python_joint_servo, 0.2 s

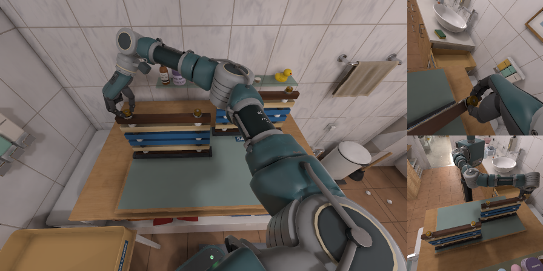R joints 89 24 -79 58 115 -82 -64, 636 -34 1148, 1 -1 -100, -11 99 -1, 18, tips 15 30 124, 23 63 125, 6 64 125, -10 40 63, -21 39 57. Torso joints 803. Base. Head -32 50. Camera 122 -44 1520, 55 -34 -76, -53 -85 0
arm.servo_j([1.552, 0.421, -1.372, 1.004, 2.014, -1.424, -1.112])
arm.gripper.move(0.018)
arm.move_thumb(0.015, 0.030, 0.124)
arm.move_index(0.023, 0.063, 0.125)
arm.move_middle(0.006, 0.064, 0.125)
arm.move_ring(-0.010, 0.040, 0.063)
arm.move_little(-0.021, 0.039, 0.057)
torso.move(0.803)
base.move(0.000, 0.000, 0.000)
head.move(-0.559, 0.865)

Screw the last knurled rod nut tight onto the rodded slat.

arm.servo_j([1.560, 0.550, -1.417, 1.268, 1.861, -1.160, -0.611])
arm.gripper.move(0.003)
arm.move_thumb(0.018, 0.054, 0.115)
arm.move_index(0.022, 0.051, 0.121)
arm.move_middle(0.006, 0.051, 0.120)
arm.move_ring(-0.010, 0.040, 0.060)
arm.move_little(-0.020, 0.039, 0.055)
